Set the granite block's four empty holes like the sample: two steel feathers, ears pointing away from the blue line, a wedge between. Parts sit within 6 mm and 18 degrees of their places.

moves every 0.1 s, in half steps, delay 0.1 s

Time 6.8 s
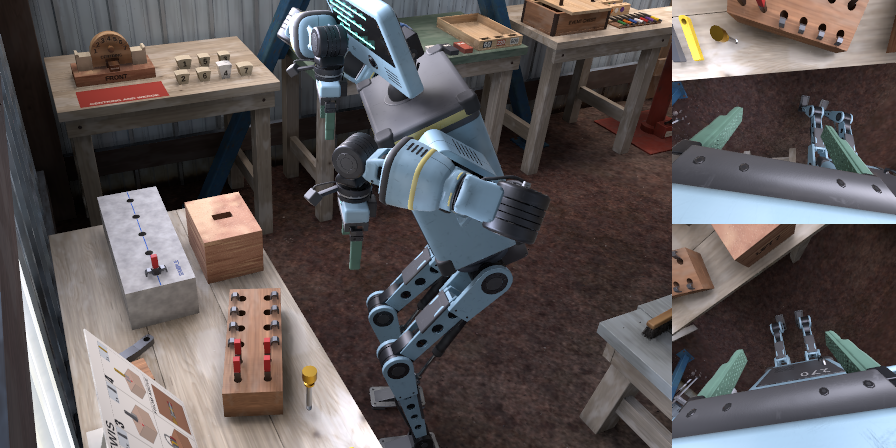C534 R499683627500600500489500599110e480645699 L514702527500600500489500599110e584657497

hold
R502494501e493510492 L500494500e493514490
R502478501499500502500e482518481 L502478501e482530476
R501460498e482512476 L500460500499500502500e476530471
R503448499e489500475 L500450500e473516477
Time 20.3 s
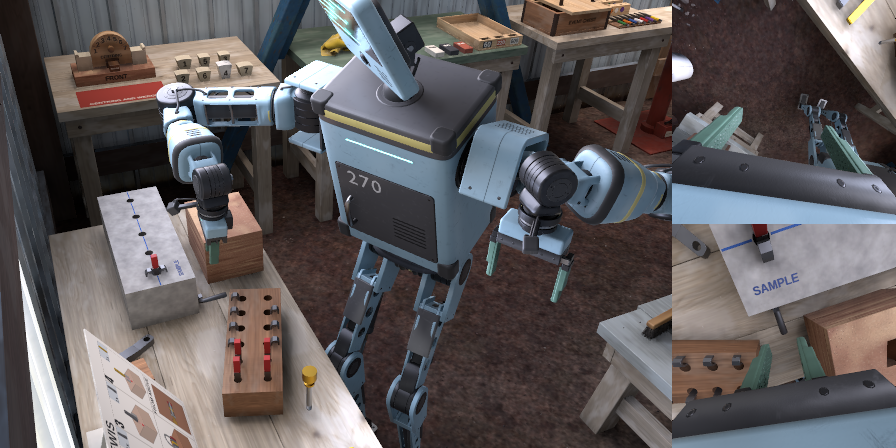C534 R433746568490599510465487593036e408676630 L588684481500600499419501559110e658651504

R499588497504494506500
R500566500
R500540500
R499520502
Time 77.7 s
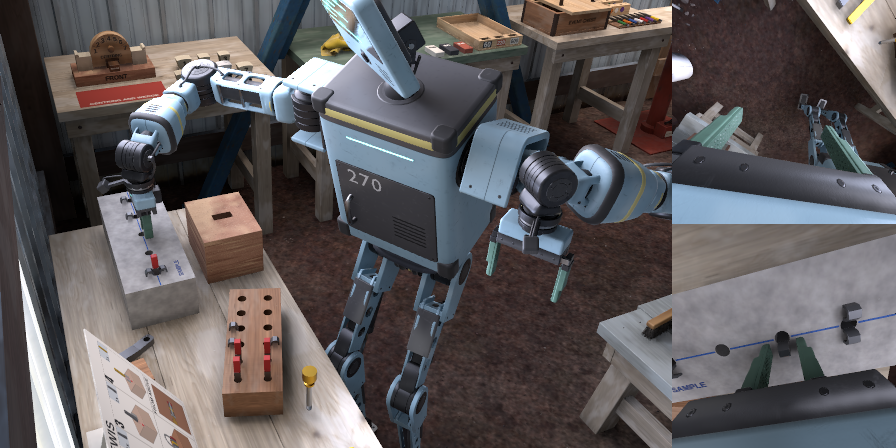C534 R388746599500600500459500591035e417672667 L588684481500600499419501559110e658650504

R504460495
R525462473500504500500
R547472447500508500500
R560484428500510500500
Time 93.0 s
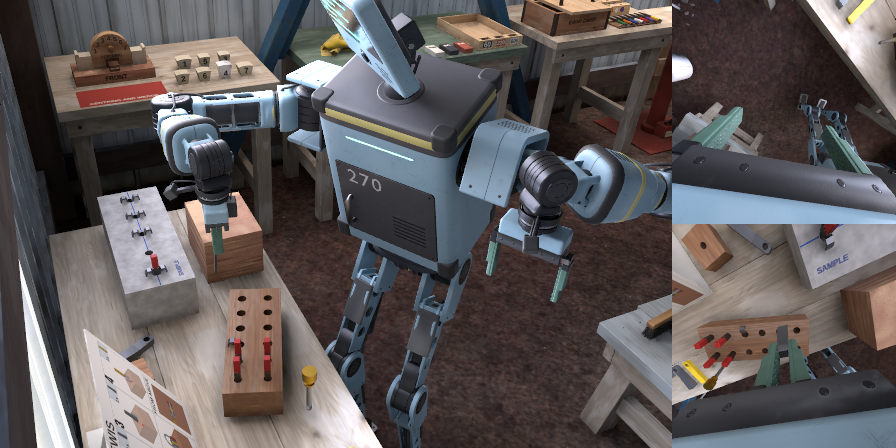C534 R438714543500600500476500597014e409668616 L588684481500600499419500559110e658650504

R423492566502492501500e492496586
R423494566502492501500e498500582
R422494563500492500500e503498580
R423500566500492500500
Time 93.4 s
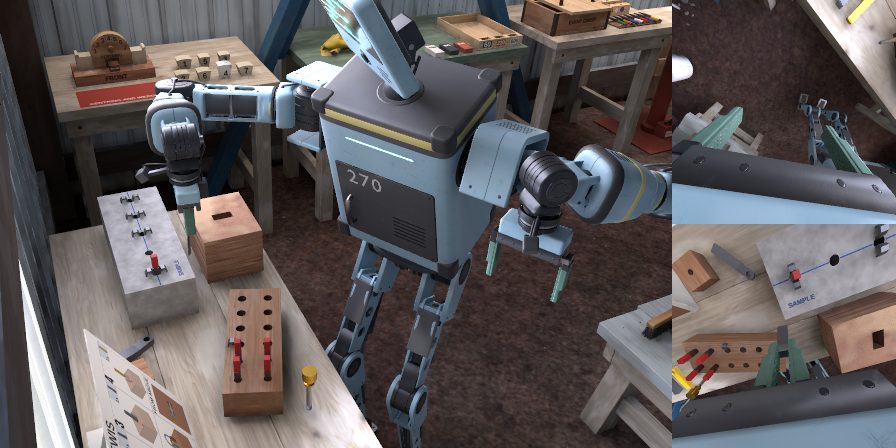C534 R421712558500600500470500595014e408668635 L588684481500600499419500559110e658650504

R423500566500492500500
R424502564500494500500
R427518561500494500500
R433534557501492503500
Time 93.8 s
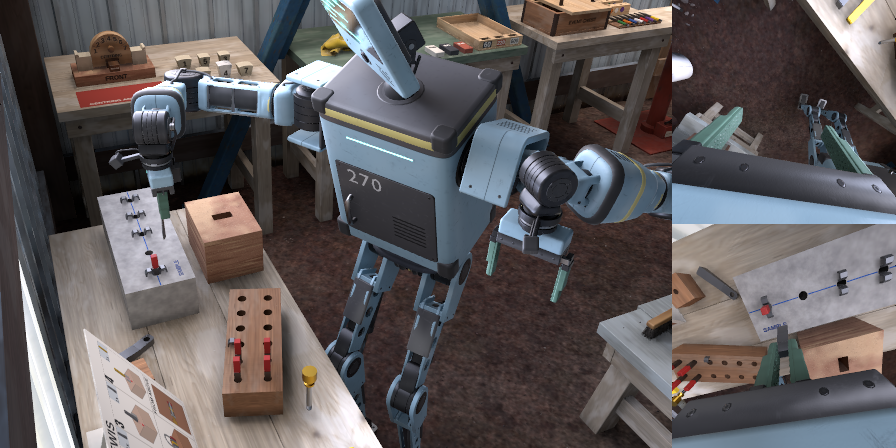C534 R404713572501600500465500594014e411669649 L588684481500600499419500559110e658650504

R454544539501492503500
R476546519500492500500
R490532505
R498514499
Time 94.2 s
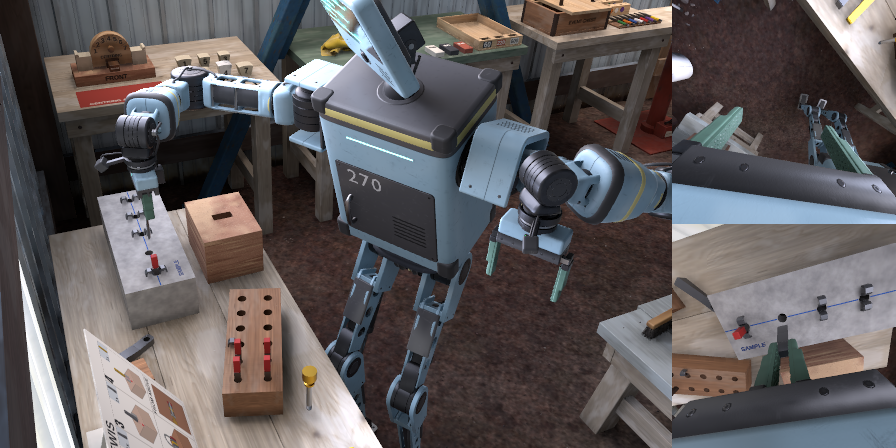C534 R396722580500600500459500591014e412671654 L588684481500600499419501559110e658650504

hold
hold
hold
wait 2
R501516498
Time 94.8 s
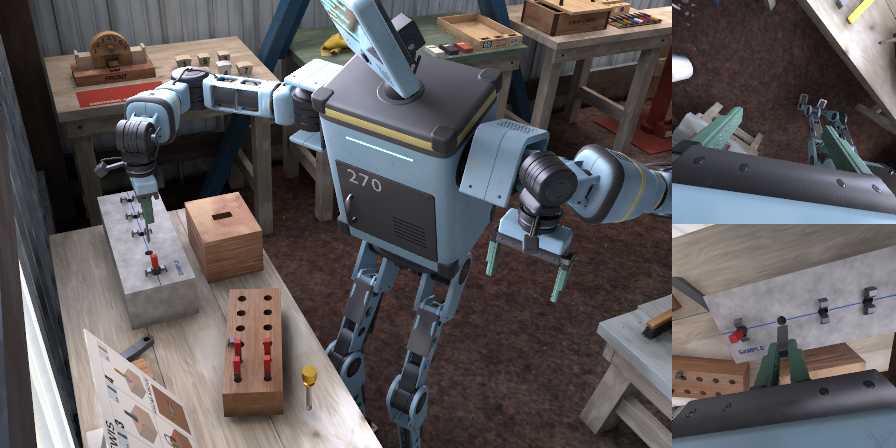C534 R396723580500600500459500591014e412671654 L588684481500600499419501559110e658650504

R503532497
R503534499
R501530498
R500530500
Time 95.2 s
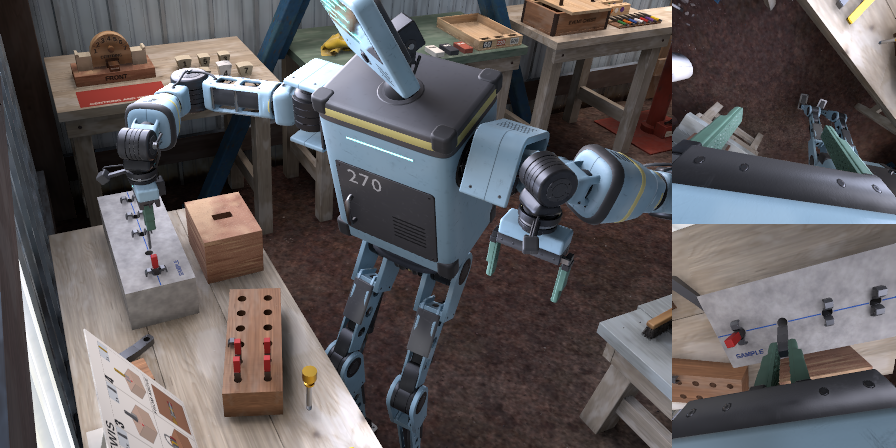C534 R396729579500600500459500591014e412672654 L588684481500600499419501559110e658650504

R500534500
R500546500
R502556501
R502550501
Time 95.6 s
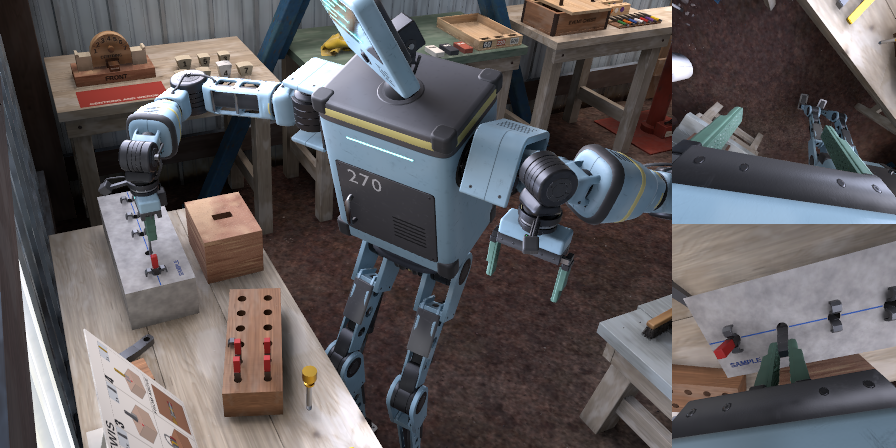C534 R396738579500600501459500591014e412674653 L588684481500600499419501559110e658650504

R500536500e499498497
R500522500e499498497
R500508500500500500521
R502504501
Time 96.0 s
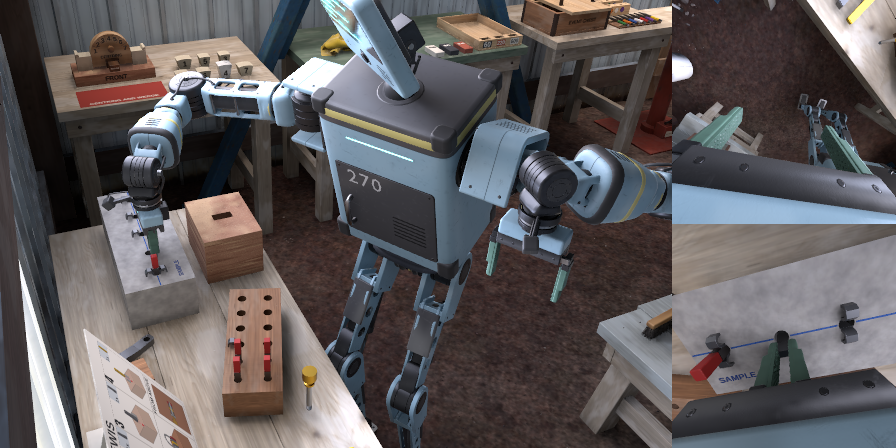C534 R396746579500600500459500591014e412675653 L588684481500600499419501559110e658651504

R500500500
hold
hold
hold
R500478500
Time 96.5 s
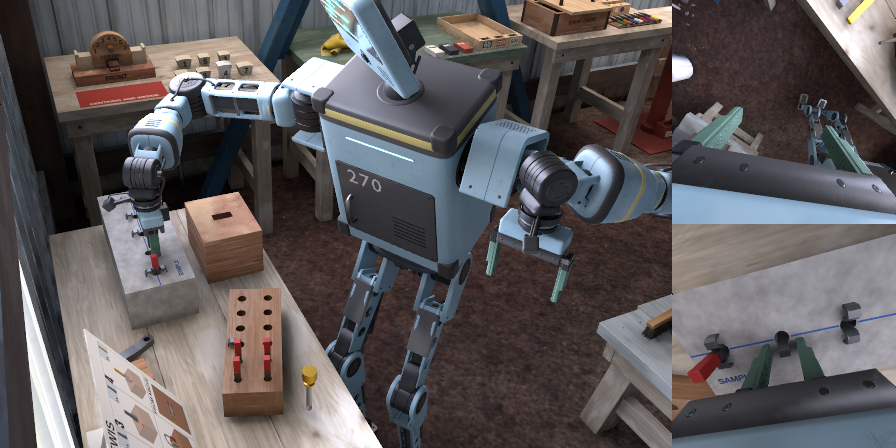C534 R396746579500600500459500591035e412675653 L588684481500600499419501559110e658651504

R500454500
R503434497500504500500
R510426491500508500500
R526438469500508500500
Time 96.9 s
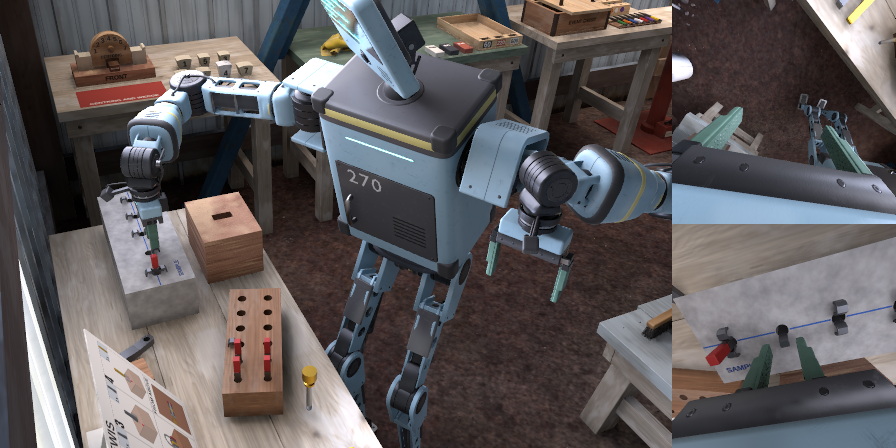C534 R397735579500600500461500592035e412672653 L588684481500600499419501559110e658650504

R546460444500508500500
R557482429500508500500
R561496424502510501500e486500427
R562504422500510500500e489500419
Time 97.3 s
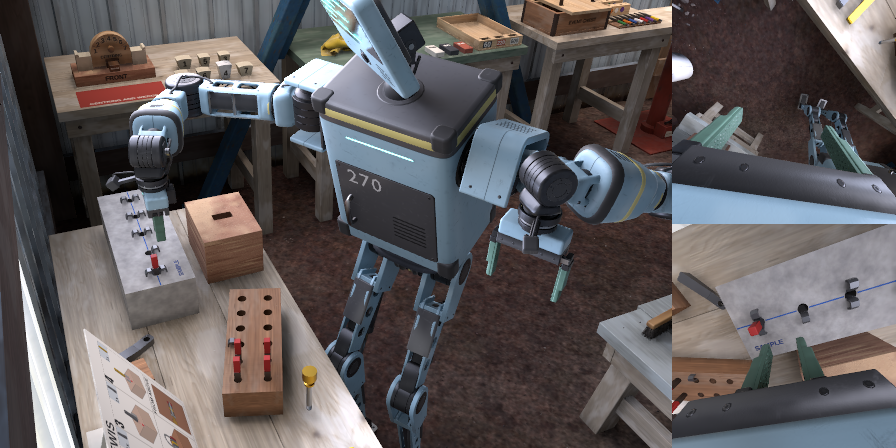C534 R407727566500600500467500594035e409672640 L588684481500600499419501559110e658650504

R562504422500508500500
R564508423501508498500
R563506421500508500500
R562510422500508500500
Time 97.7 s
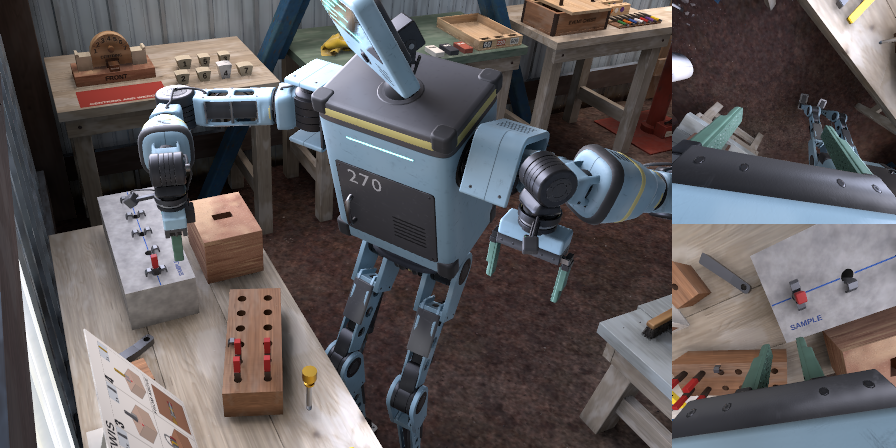C534 R421728549500600501474499597035e408674621 L588684481500600499419501559110e658650504

R564512423498510499500
R564514423498510499500
R561518424500508500500
R561524424500508500500e529508415
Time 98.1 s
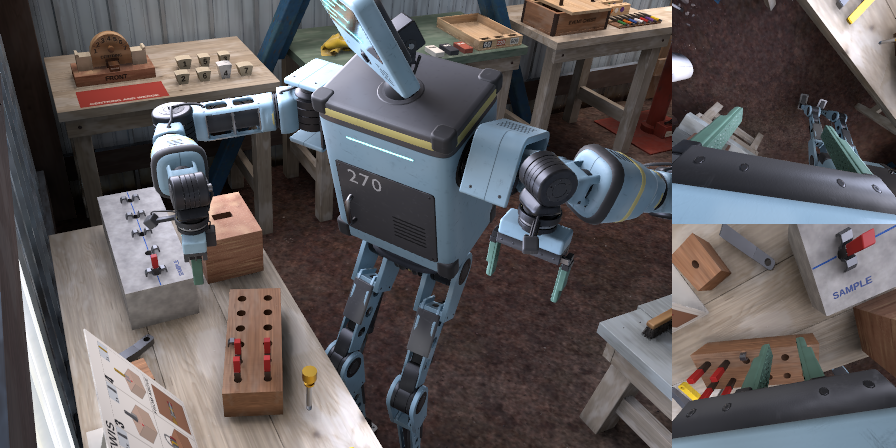C534 R433731534500600500480500598035e411676607 L588684481500600499419501559110e658650504

R561530426500508500500
R555540431498508499500
R550552439498508499500
R534556459500510500500
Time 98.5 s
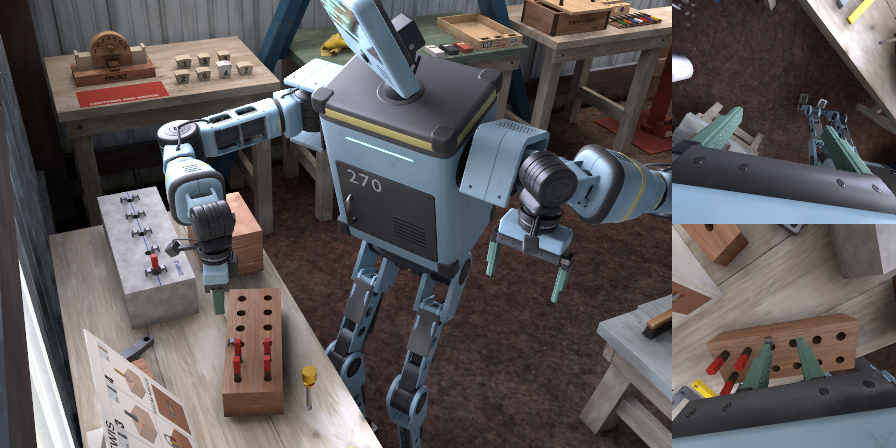C534 R447739516500600501487499599035e420681585 L588684481500600499419501559110e658650504

R519548477500508500500
R506532489497504501500
R501514498
hold
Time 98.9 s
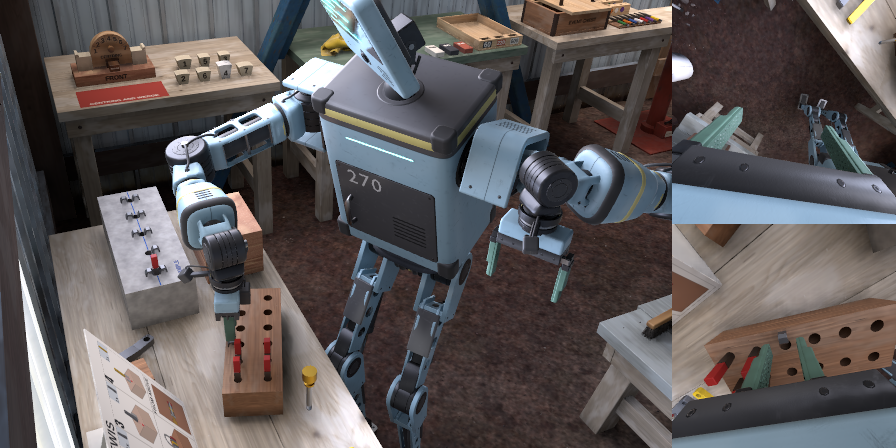C534 R451748511500600500492500600035e423685582 L588684481500600499419501559110e658650504

hold
hold
hold
hold
R501518498
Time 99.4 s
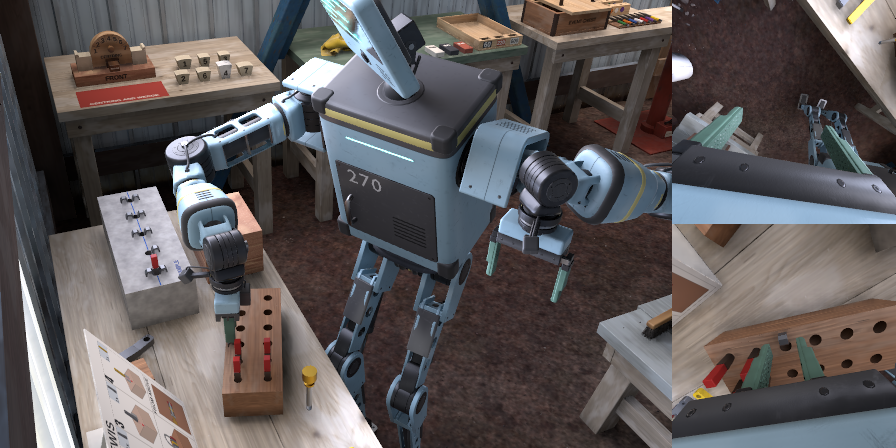C534 R451748511500600500492500600035e423685582 L588684481500600499419501559110e658650504

R501536498
R501538498
R500526500500500500500
R500516500
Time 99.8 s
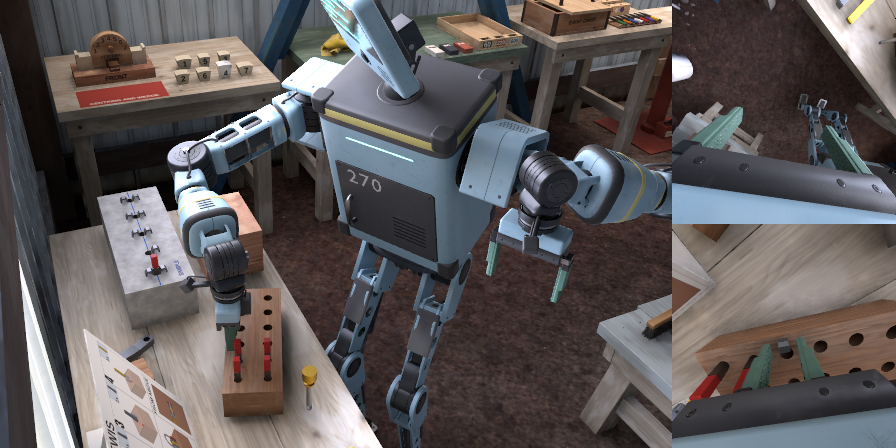C534 R451755511500600500491500600035e424688582 L588684481500600499419501559110e658650504

hold
hold
R500500500500500500466
hold
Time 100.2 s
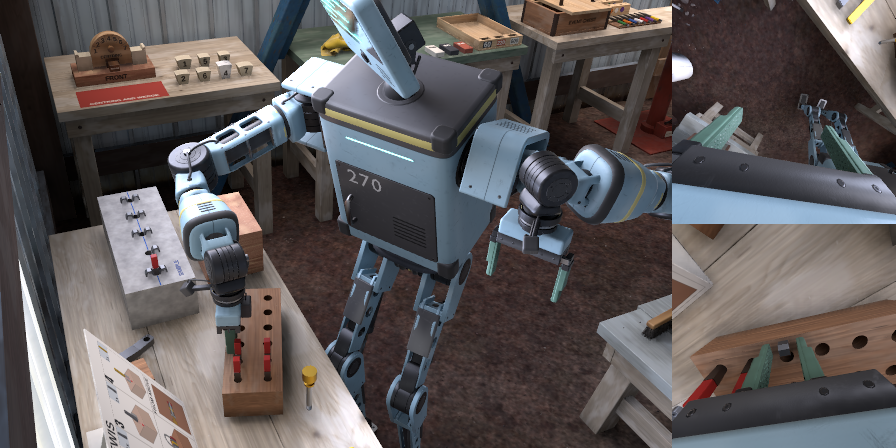C534 R451756511500600500491500600030e424689582 L588684481500600499419501559110e658650504

hold
hold
hold
hold
R499484502
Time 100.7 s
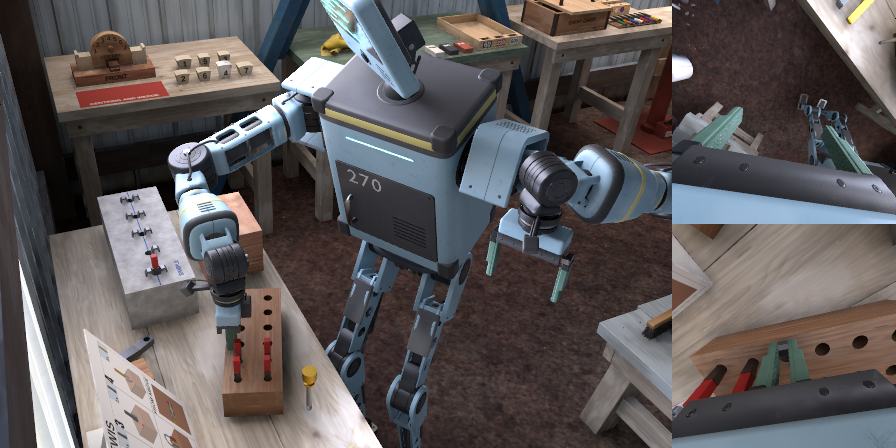C534 R451756511500600500491500600014e424689582 L588684481500600499419501559110e658650504

R499466502
R500448500
R502438501
R500430500
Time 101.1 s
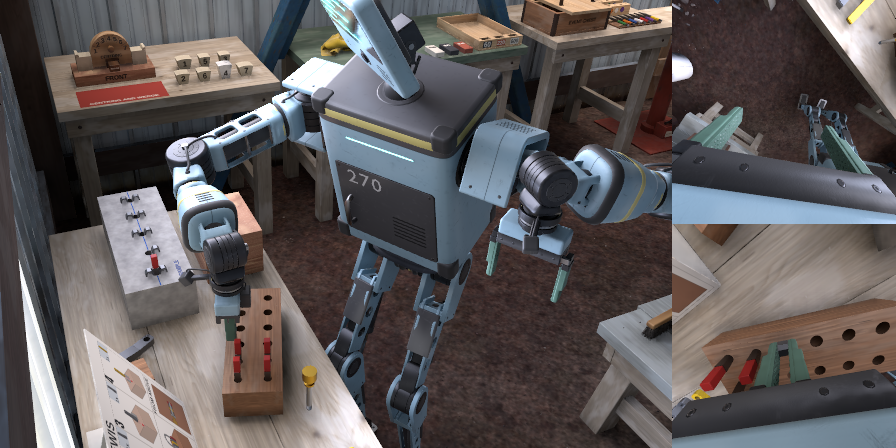C534 R451746511500600500492500600014e423684582 L588684481500600499419501559110e658650504

R499428502
R493424508500496500500
R482422519500492500500
R466428536500492500500
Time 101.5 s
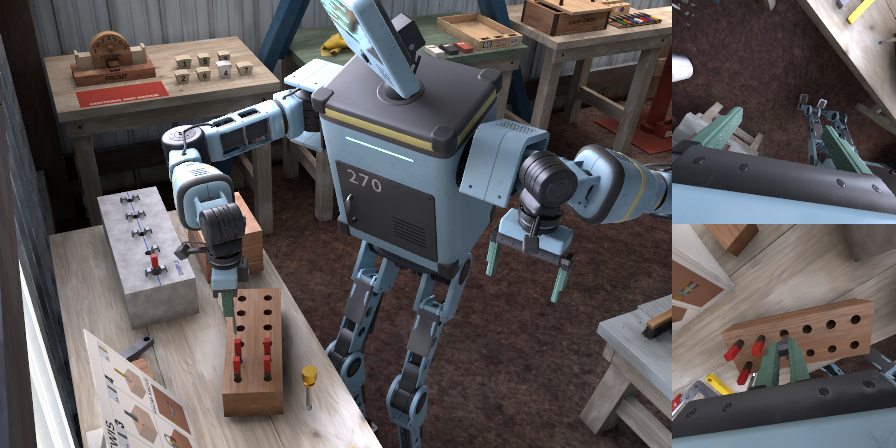C534 R449729513500600500489500599014e420676584 L588684480500600499419501559110e658650504

R451438553501492498500
R441452564501492498500
R435464568502490501500
R434472572502490501500
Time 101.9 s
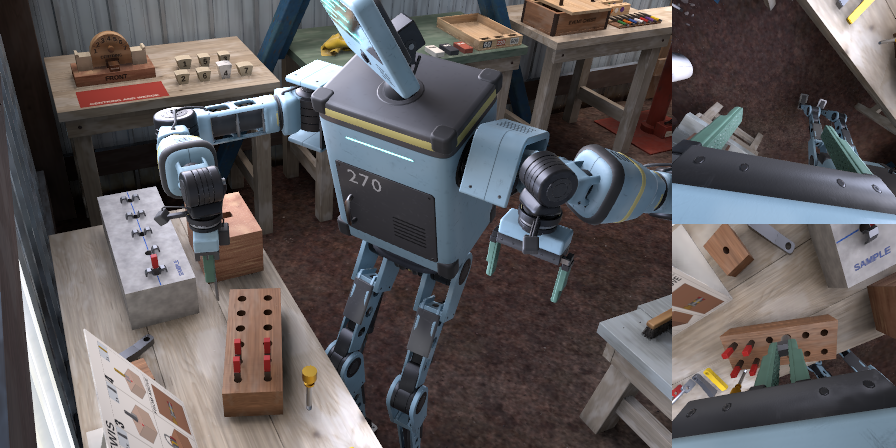C534 R437718526500600500482500598014e413671599 L588684481500600499419500559110e658651504

R434478572500492500500e475484580
R432482571500492500500
R431486573500492500500
R431490573500492500500
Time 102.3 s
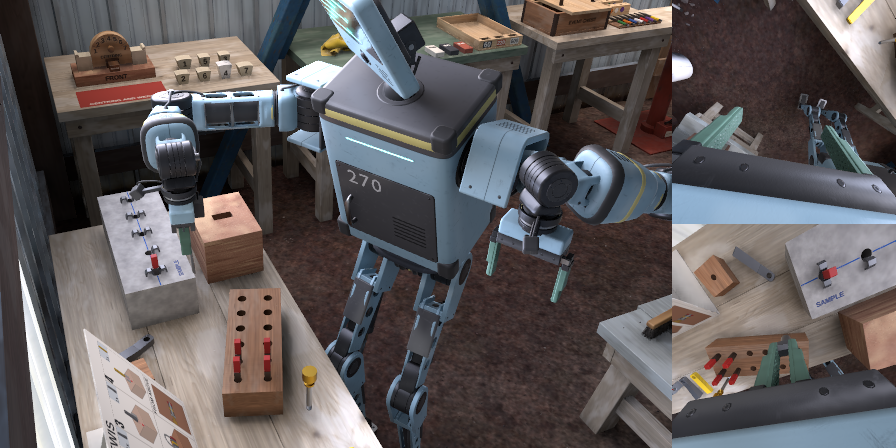C534 R422713542500600500476500597014e408669617 L588684481500600499419500559110e658651504

R431494573502492501500
R431494573502490501500
R431496573500490500500
R431498573500492500500
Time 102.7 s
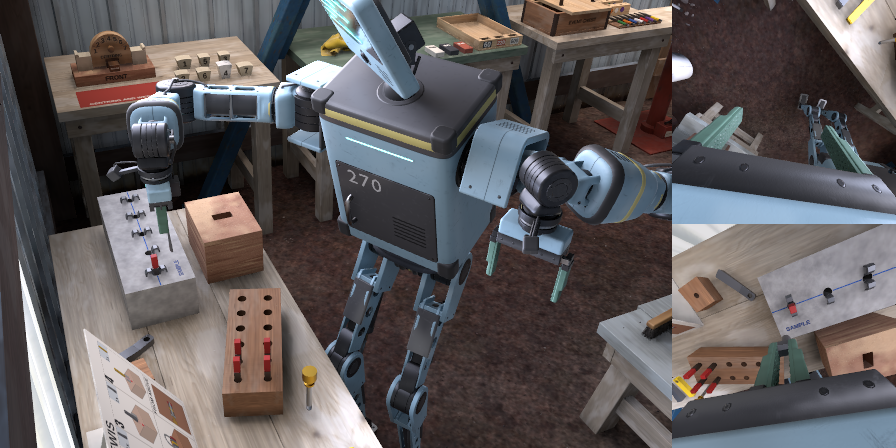C534 R407712559500600500469500595014e408669634 L588684481500600499419500559110e658651504

R431502573500492500500
R434518570500492500500e512496562
R442534562500492500500
R460544541501492503500
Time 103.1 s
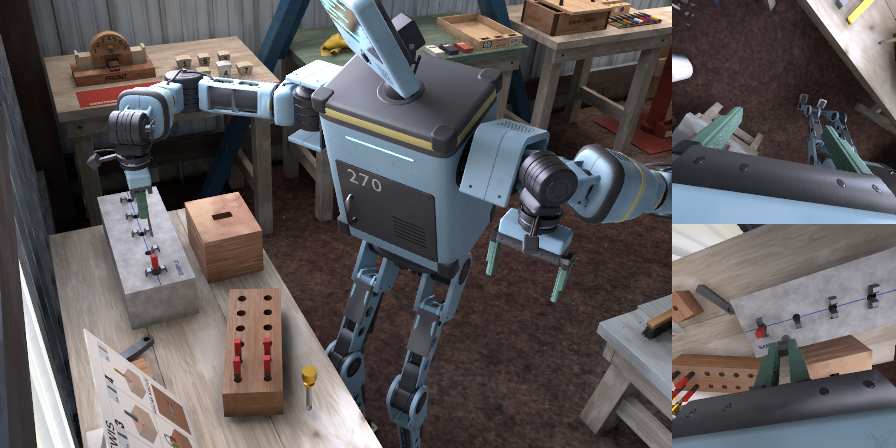C534 R393716574501600500463501593014e410669648 L588684481500600499419500559110e658650504

R479548522502492501500
R494532506
R497514501
hold
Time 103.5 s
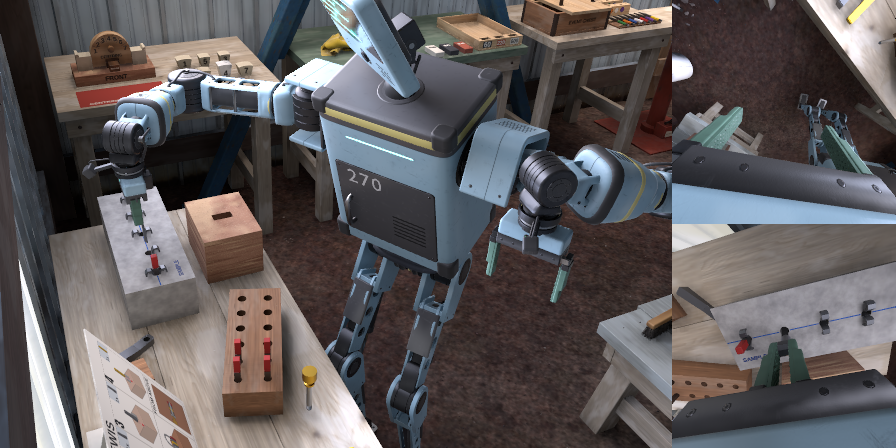C534 R390723577500600501459500591014e411671650 L588684481500600499419501559110e658650504

hold
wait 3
R501516496
R502532494
R501536496
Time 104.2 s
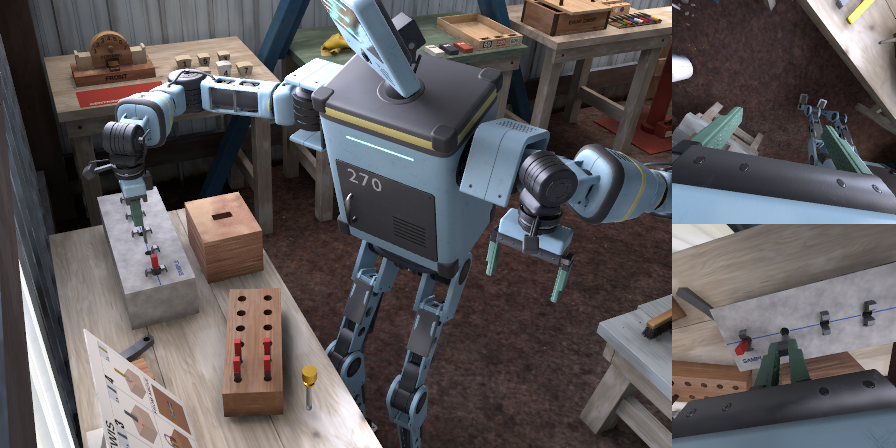C534 R390726577500600501459500591014e411671650 L588684481500600499419501559110e658650504

R499532497
R500532500
R500534500
R498546499
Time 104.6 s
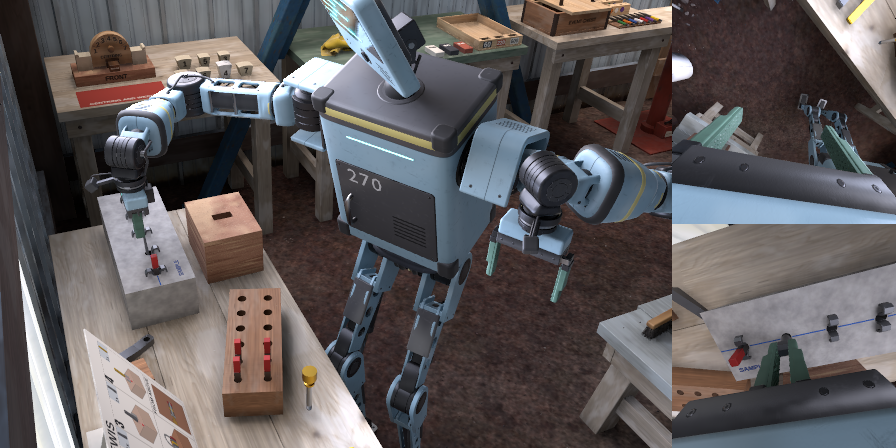C534 R390733576500600501459499591014e411673649 L588684481500600499419501559110e658650504

R496556499
R499550497
R499536497
R498520499
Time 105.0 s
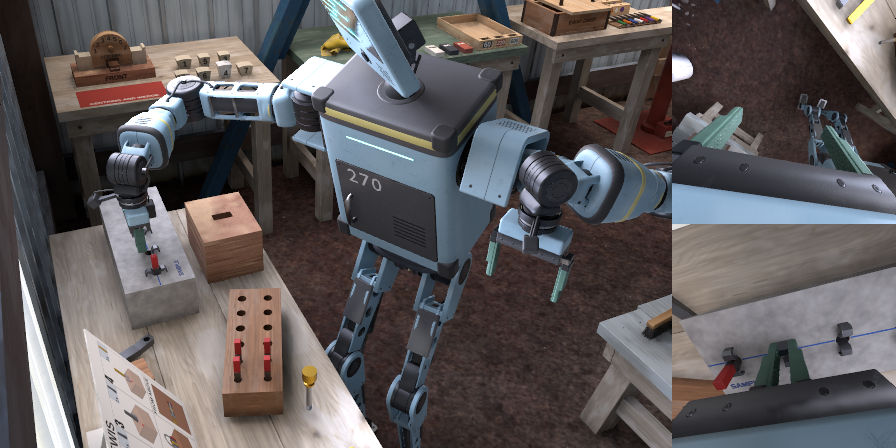C534 R390744576501600501459499591014e411676648 L588684481500600499419501559110e658650504

R501510498499500502521
R501504498
hold
hold
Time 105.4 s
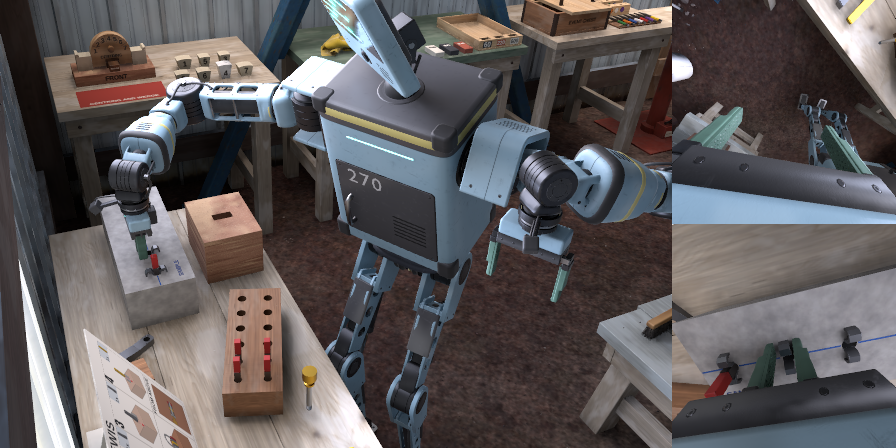C534 R390746576500600501459499591035e411677648 L588684481500600499419501559110e658650504

hold
hold
R500478500
R500454500
R503430497498504499500
